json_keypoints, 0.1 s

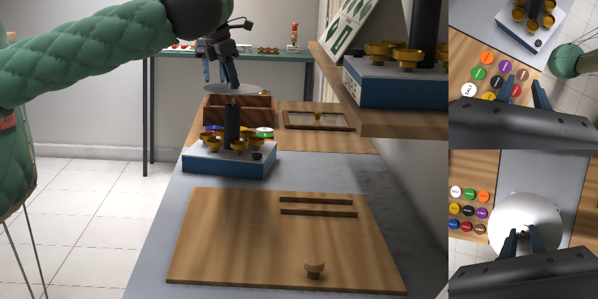R 638 326 236, 32 14 -94, 39 -92 -1, 26. L 571 598 198, 12 -46 -88, -97 -25 1, 37. Base. Camera 712 -1442 547, -5 96 -27, 100 6 3
{"right": {"points": [600.4, 309.4, 349.1, 629.7, 347.1, 236.6, 647.3, 305.1, 236.4]}, "left": {"points": [557.3, 654.3, 303.3, 543.7, 591.3, 198.1, 598.5, 605.6, 197.8]}, "base": [0.0, 0.0, 0.000]}

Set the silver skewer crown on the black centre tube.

{"right": {"points": [601.6, 310.8, 344.0, 631.9, 342.7, 230.9, 645.7, 309.8, 231.0]}, "left": {"points": [557.0, 655.1, 302.9, 543.5, 592.1, 197.8, 598.3, 606.4, 197.4]}}
